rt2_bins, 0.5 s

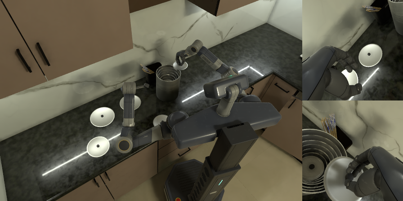R 656 -20 315, -1 0 -100, 92 40 -1, 10, tips 15 33 124, 23 59 126, 6 58 126, -10 43 56, -22 42 51. L 398 410 337, 0 0 -100, -100 0 0, 33, tips 15 -22 125, 24 -71 125, 6 -71 126, -10 -40 66, -21 -39 59. Base. Camera -465 487 1321, 63 -15 -77, -26 -97 -2

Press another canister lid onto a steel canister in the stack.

0 126 197 89 129 127 141 255 128 128 128 128 128 128 128 128 128 128 128 128 128 128 128 128 128 128 128 128 128 166 128 128 128 128 128 128 128 128 128 128 128 128 128 128 128 128 128 128
